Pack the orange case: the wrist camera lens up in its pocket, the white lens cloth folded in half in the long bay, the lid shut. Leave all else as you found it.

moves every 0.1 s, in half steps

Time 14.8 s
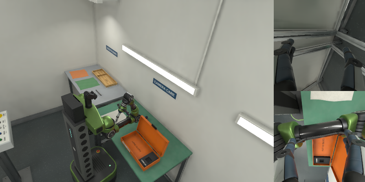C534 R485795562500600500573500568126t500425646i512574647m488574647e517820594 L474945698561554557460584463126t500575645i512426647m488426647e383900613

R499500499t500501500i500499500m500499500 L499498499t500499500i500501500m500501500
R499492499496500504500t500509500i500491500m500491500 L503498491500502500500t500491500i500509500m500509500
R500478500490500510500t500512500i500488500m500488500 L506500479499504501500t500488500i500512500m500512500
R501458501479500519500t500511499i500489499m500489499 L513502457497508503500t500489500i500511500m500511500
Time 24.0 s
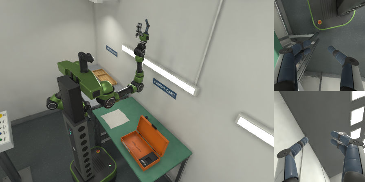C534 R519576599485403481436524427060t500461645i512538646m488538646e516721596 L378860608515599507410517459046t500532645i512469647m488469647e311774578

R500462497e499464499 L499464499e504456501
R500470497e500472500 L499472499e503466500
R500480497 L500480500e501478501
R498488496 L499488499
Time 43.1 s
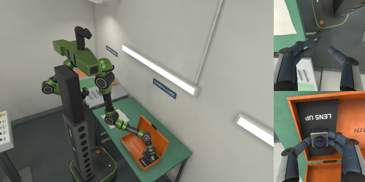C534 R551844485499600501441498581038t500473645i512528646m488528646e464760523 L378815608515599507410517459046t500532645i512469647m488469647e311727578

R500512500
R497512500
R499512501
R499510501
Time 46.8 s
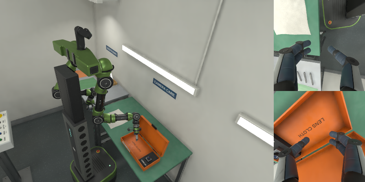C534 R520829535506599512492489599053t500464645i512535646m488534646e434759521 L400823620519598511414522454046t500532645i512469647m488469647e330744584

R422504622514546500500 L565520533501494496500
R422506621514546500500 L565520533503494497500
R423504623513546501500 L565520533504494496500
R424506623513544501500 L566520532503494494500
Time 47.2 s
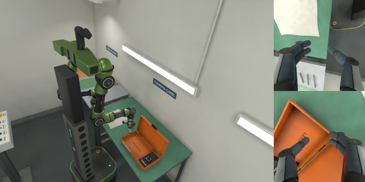C534 R507830555511598516518482597053t500464645i512535646m488534646e435758515 L411826626521597513416524451046t500532645i512469647m488469647e339751588

R424506623513544501500 L568520533503494494500
R424510623514546500500 L569520534501494496500
R425512621514548500500 L572522537501494496500
R423516620513550501500 L579524541503492494500
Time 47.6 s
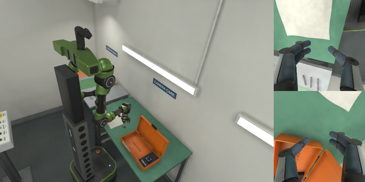C534 R494831576517597519542475587053t500464645i512535646m488534646e442759513 L423830632523596515419527448046t500532645i512469647m488469647e349755593

R421518620513552501500 L585526544503492494500
R419524619514554502500 L591528546503492494500
R422526613513552501500 L591528546504492496500
R435524596511546502500 L579524541504492496500
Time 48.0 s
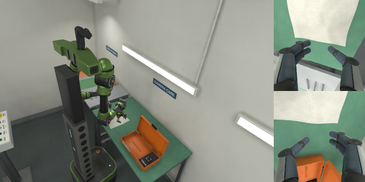C534 R482834596524595519566470569053t500464645i512535646m488534646e449760518 L438835640525595517422530445046t500532645i512469647m488469647e363759600

R450518574510536501500 L562518530
R470512543 L534510516501498496500
hold
L501500499
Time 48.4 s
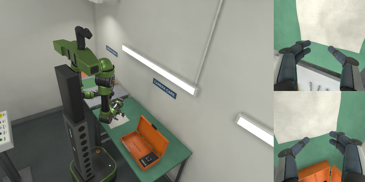C534 R475837605527594519576467557053t500464645i512535646m488534646e451761523 L446837644526595519424532444046t500532645i512469647m488469647e370760604

hold
hold
R499502499500500503500i500499500m500499500 L500500500499498501500
R500508500496500507500t500502500i500498500m500498500 L500508500496498507500
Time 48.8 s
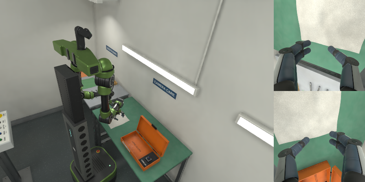C534 R475837605526595519576467556053t500464645i512535646m488534646e451761523 L446837644526595519424532444046t500532645i512469647m488469647e370760604

R500518500491500513500t500510498i500493499m500493499 L500518500491500513500
R500532500484500520500t500502500i500498500m500498500 L500532500485500522500
R499544499480500528500t500510498i500492499m500492499 L500544500480500528500
R499554501480500530500t500498501i500500501m500501501 L500554500480498530500
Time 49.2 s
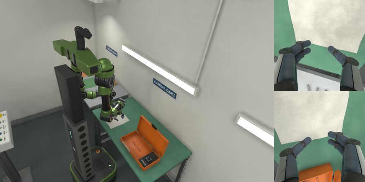C534 R475842605516598512579480558042t500470644i512530646m488529646e453761530 L446842644516598512421520441046t500532645i512469647m488469647e378761608

R499558501480500530500i500501501 L501558501480498528500
R499554499484500523500 L500554500485500522500
R497546497489500515500 L499546499489500515500
R498534496 L497534497
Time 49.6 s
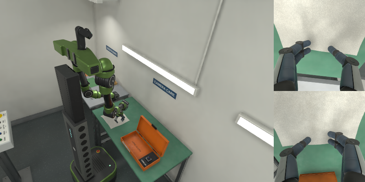C534 R475851605502600501580498559045t500468645i512530647m488531647e458759542 L446852644502600502420503440046t500532645i512469647m488469647e390760615

R497524497 L498524496497500503500
R499512499
hold
hold
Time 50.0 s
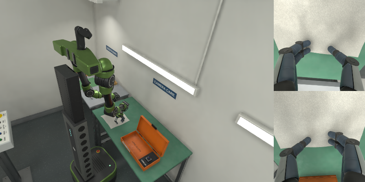C534 R474854605501600501580499560045t500469645i512531647m488531647e459759544 L446854644501600501420501440046t500531645i512469647m488468647e392759616

hold
Rt500504501i500495500m500495500 L499506499t500496500i500505500m500505500
hold
Ri500494500m500495500 Li500505500
Rt500499500i500494500m500494500 Lt500501500i500505500m500505500
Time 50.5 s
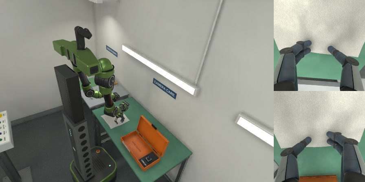C534 R474854605500600500580499560040t500470646i512526647m488527647e459759544 L446854644501600501420501440044t500531645i512472647m488469647e392759616

Rt500499500i500494500m500495500 Lt500501500i500505500m500501500
Ri500494500m500494500 Li500505500
Ri500494500m500494500 Li500505500
Ri500494500m500494500 Li500506500
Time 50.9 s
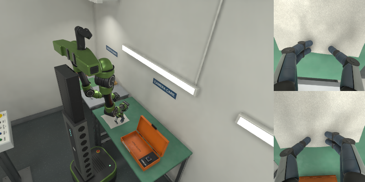C534 R475854605501600501580499560037t500468646i512522647m488522647e459759544 L446854644501600501420501440044t500533645i512474647m488470646e392759616

R497506497t500501500i500493500m500494500 L496504496
Ri500497499m500493499 Lt500495500i500505499m500504500
Rm500493499 Lt500489498i500509497m500508498
Rt500501500m500493500 Lt500485496i500513496m500512497
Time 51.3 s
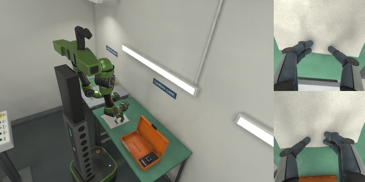C534 R475854605501600501580499560033t500468646i512520647m488516647e459759544 L446854644501600501420501440039t500531645i512477646m488473646e392759616

Rm500494500 Lt500485497i500511497m500510498
Rm500497500 Lt500489498i500508499m500508499
Rt500506499i500496499m500495498 Lt500493499i500507499m500508499
Rt500512497i500492497m500492496 Lt500495499i500506499m500508499
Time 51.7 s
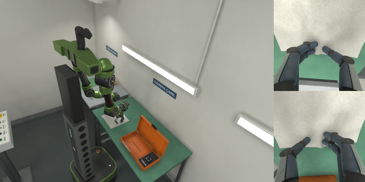C534 R475854605501600501580499560032t500467646i512518646m488514647e459759544 L446854644501600501420501440012t500515642i512489644m488483644e392759616

R496506496500500500500t500516496i500489496m500488495 Lt500504504i500497503m500498503
Lt500503504i500498504m500499503
Rt500510498i500494499m500494499 Lt500502503i500499503m500500502
Rt500506499i500495500m500495500 Lt500499501i500503501m500502501
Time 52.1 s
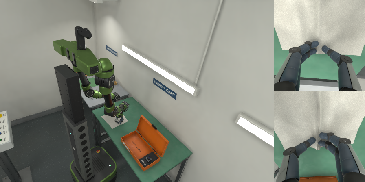C534 R474855605501600500580499560006t500482642i512508643m488503643e459759545 L446854644501600501420501440010t500515645i512490646m488486646e392759616

R499500499500500500500t500505499i500495499m500495499 L499500499t500497501i500504501m500503501
Rt500505499i500495499m500495499 L499500499i500504501m500504501
Rt500505499i500496499m500495499 Lt500496500i500506500m500505500
Lt500495500i500507499m500506500
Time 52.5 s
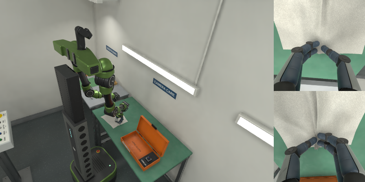C534 R474855605501600500580499560000t500486642i512503643m488500643e459759545 L446854644501600501420501440005t500512645i512492648m488489647e392759616

Rt500505499i500497500m500494499 Lt500495500i500503499m500506499
Ri500497500m500494498 Lt500495500m500506500
Rt500506499i500496500 Lt500495500m500506499
Rt500507498i500496499m500493498 Lt500495500m500502499
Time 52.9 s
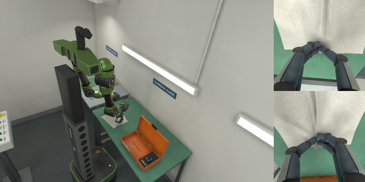C534 R474855605501600500580499560000t500486643i512502644m488499644e459759545 L446853644501600501420502440000t500507646i512495647m488492648e392759616

Lt500495500m500501499
Rt500508497i500495498m500492497 Lt500496498i500504499m500506498
Lt500492495i500509496m500511496
Lt500487492i500513494m500515494
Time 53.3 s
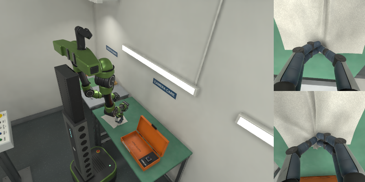C534 R474854605501600500580499560000t500486643i512501643m488499645e459759545 L446854644501600501420501440000t500503645i512496647m488494647e392759616

hold
Lt500489494
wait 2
L496486496501498499500t500492495i500508496m500509496
L494472492503498497500t500506499i500495499m500496499
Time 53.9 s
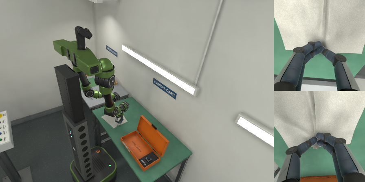C534 R475854605501600500580499560000t500486643i512500643m488499645e459759545 L446853644501600501420502439000t500503644i512497646m488496646e392759616

L493466488504496496500t500520502i500479501m500482501
L492470485505494494500t500524502i500473501m500476501
L494482489t500523502m500478501
Li500488500
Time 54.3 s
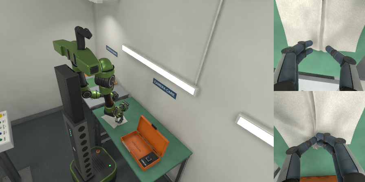C534 R474854605501600500580499560000t500486643i512500643m488499645e459759545 L445848642504600504422505438038t500528646i512472647m488473647e386760612

hold
hold
hold
hold
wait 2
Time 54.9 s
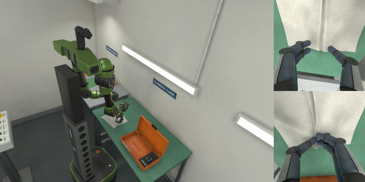C534 R474854605501600500580499560000t500486643i512500643m488499645e459759545 L445848642504600504422505437045t500532646i512469647m488469647e385760612

L497498497
hold
hold
hold
L497512494499500501500
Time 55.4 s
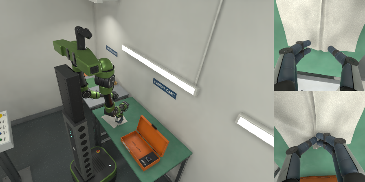C534 R474854605501600500580499560000t500486643i512500643m488499645e459759545 L444848642504600504422505437045t500532646i512469647m488469647e385760612

L497524492496500504500
L497528492
L498524493497500503500
L498518496
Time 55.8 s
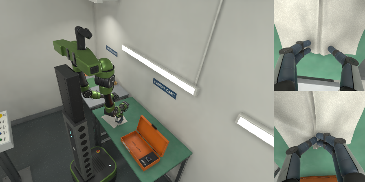C534 R474854605501600500580499560000t500486643i512500643m488499645e459759545 L444853641502600502422502437045t500532646i512469647m488469647e387760613

L500514497
L499510499
L499506499
hold
Lt500501500
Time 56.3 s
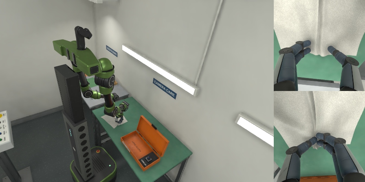C534 R474854605501600500580499560000t500486643i512500643m488499645e459759545 L444854640501600501422502437045t500531645i512469647m488469647e389760614

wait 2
Lt500499501i500502500m500502500
Lt500496501i500505500m500505500
Li500505500
Lt500495500i500505500m500505500
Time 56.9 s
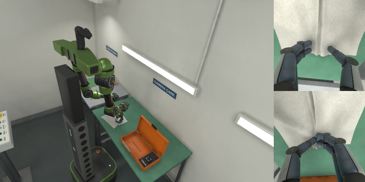C534 R474854605501600500580499560000t500486643i512500643m488499645e459759545 L444854640501600501422501437041t500531646i512473647m488472647e389760614

Lt500499500i500505500m500505500
Li500505500m500505500
Li500505500m500505500
Li500505500m500506500
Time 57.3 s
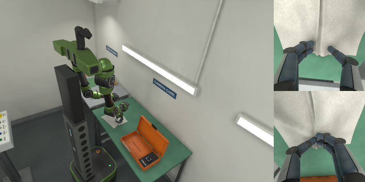C534 R474854605501600500580499560000t500486643i512500643m488499645e459759545 L444854640501600501422501437036t500531646i512479647m488476647e389760614

Lt500499500i500505500m500506500
Li500505500m500506500
Lt500499500i500505500m500502499
Lt500499500i500505500
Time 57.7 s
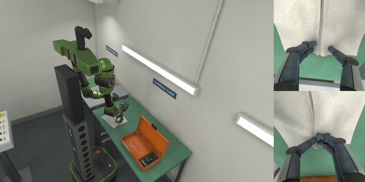C534 R474854605501600500580499560000t500486643i512500643m488499645e459759545 L444854641501600502422502437034t500532646i512484647m488478648e389760614

Li500505500
Li500506500
Li500506500
Li500506499
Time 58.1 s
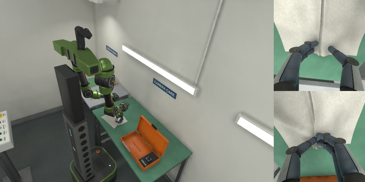C534 R474854605501600500580499560000t500486643i512500643m488499645e459759545 L444854641501600501422502437031t500533646i512489647m488479646e389760614

L497506497500500500500t500498500i500503499m500501500
Lt500492498i500506497m500505498
Lt500487497i500509496m500509497
Lt500485497i500510496m500510497
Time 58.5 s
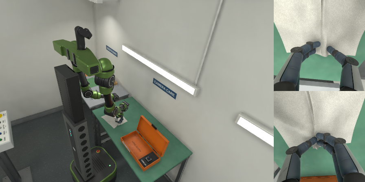C534 R474854605501600500580499560000t500486643i512500643m488499645e459759545 L444854640501600501422501437018t500526644i512496644m488485644e389760614

Lt500487497
Lt500490498i500506498m500506499
Lt500494498i500506498m500506499
Lt500495499i500506499
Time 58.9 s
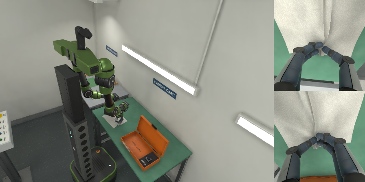C534 R475854605501600500580499560000t500486643i512500643m488499645e459759545 L444854640501600501422502437002t500516642i512501643m488493643e389760614

Lt500495499i500506499m500504500
Li500507498m500503500
Lt500495499m500503500
Lt500494498i500508497m500504499
hold
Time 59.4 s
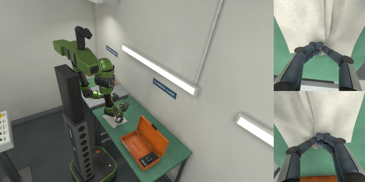C534 R474854605501600500580499560000t500486643i512500643m488499645e459759545 L444854641502600501422502437000t500515642i512502644m488495643e389760614

Li500508497
Lt500493498m500503499
hold
Li500508496
Li500509496m500504499
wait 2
R499486499t500507498i500497499 L497488497500500500500t500493498i500508497
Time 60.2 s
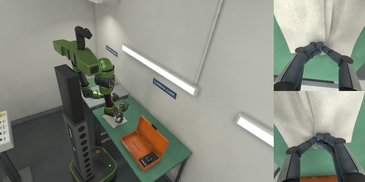C534 R474854605501600500580499560000t500486643i512500643m488499645e459759545 L444854641502600501422502437000t500515643i512502645m488497644e389760614

R499470501501500499500t500506498i500498499m500493497 L499474499501500499500t500494498i500507497m500503499
R499454501505500491500i500498500m500494498 L500456497505500491500t500495499m500502499
R497442500514500483500 L498442496512502484500i500506497
R494428497520500472500t500505499 L497428494519504474500m500501500
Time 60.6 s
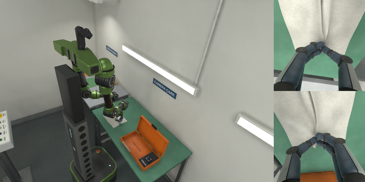C534 R475848606505600503580494560000t500487643i512500644m488499645e457760539 L445848641505600504422507438000t500514643i512503645m488498643e384760611

R494416495526500467500 L496416493524504468500i500505497
R498406490527500462500 L500408492528504464500
R505404483527500462500m500493497 L507402487528502464500
R517404473527498465500t500505498 L519402477527502465500
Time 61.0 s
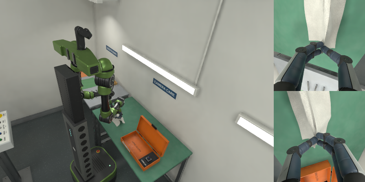C534 R475833605524595518576470557000t500487644i512500644m488499646e451761523 L445833640524595519424531442000t500513643i512502645m488499643e368760603

R530406462524498468500 L533406468524500468500i500505498
R541412453520498472500 L544412456520498472500
R546418447516498477500m500494497 L551420452516498477500
R545430449512498481500 L548430455512498481500
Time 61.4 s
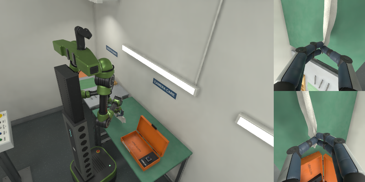C534 R481818598539587530569451553000t500487643i512500644m488499646e447759508 L452818634539587531431550447000t500513643i512502646m488499643e359759603

R537444455511498485500 L541444462509498487500
R523464472 L526464475505500491500
R511482485503500494500
hold
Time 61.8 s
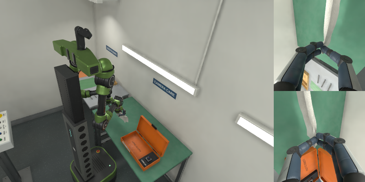C534 R486810593544583535565444551000t500487643i512500644m488499646e443757502 L457810629544583535435556449000t500513643i512502646m488499643e359759605

hold
hold
hold
hold
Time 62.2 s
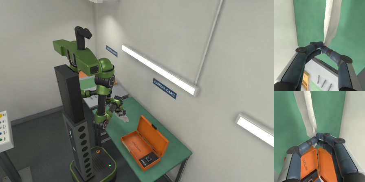C534 R486810593544583535565444551000t500487643i512500644m488499646e443757502 L457810629544583535435556449000t500513643i512502646m488499643e359759605

hold
hold
hold
hold
